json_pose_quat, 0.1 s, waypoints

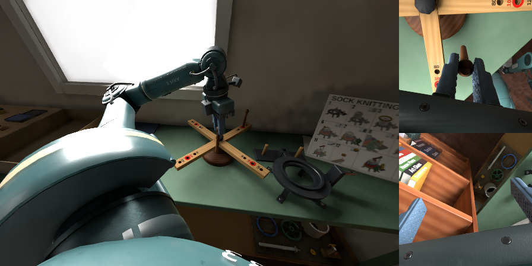R 399 -257 405, 0 0 -100, 0 100 0, 110. L 367 325 222, 16 -5 -99, -26 -97 0, 19. Base. Head 52 36. Camera 83 69 479, 49 64 -59, 79 -61 0
{"right": {"position": [0.399, -0.257, 0.405], "rotation": [0.000, 0.000, 1.000, -0.001], "gripper": 0.110}, "left": {"position": [0.367, 0.325, 0.222], "rotation": [0.013, 0.988, -0.129, 0.084], "gripper": 0.019}, "base": [0.000, 0.000, 0.000], "head": [0.912, 0.630]}

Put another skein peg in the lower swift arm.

{"right": {"position": [0.399, -0.257, 0.406], "rotation": [0.000, 0.000, 1.000, 0.000]}, "left": {"position": [0.421, 0.256, 0.219], "rotation": [0.013, 0.988, -0.128, 0.088], "gripper": 0.000}, "base": [0.000, 0.000, 0.001], "head": [0.906, 0.629]}
